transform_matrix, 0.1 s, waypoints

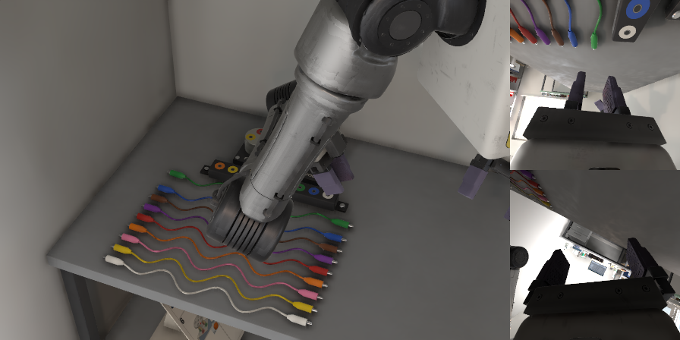R 126 -67 983, -36 61 -71, -31 -79 -52, 94. L 297 141 939, -44 -38 -82, 65 -76 0, 31. Base. Camera -582 568 1827, 71 -22 -66, -29 -96 0
right matrix: 0.881 -0.312 -0.357 0.126 -0.034 -0.792 0.609 -0.067 -0.473 -0.524 -0.708 0.983; gripper: 0.094
left matrix: 0.617 0.654 -0.438 0.297 0.534 -0.756 -0.378 0.141 -0.578 0.000 -0.816 0.939; gripper: 0.031
base: 0.000 0.000 0.000

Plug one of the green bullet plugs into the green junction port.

right matrix: 0.883 -0.309 -0.353 0.126 -0.034 -0.794 0.607 -0.067 -0.468 -0.524 -0.712 0.984
left matrix: 0.462 0.750 -0.473 0.289 0.523 -0.661 -0.538 0.133 -0.716 0.001 -0.698 0.905
